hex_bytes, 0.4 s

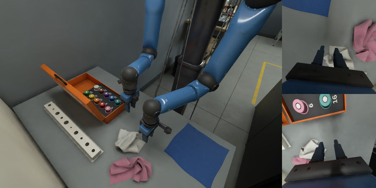R -37 584 503, 0 100 -1, 64 0 77, 34. L 59 637 356, 0 100 0, -64 0 -77, 32. Base. Camera 701, 3 69 73, 100 -4 0

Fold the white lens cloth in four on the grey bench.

87189B7FC8007FE7F3A427508F488F800800800A7F800800800
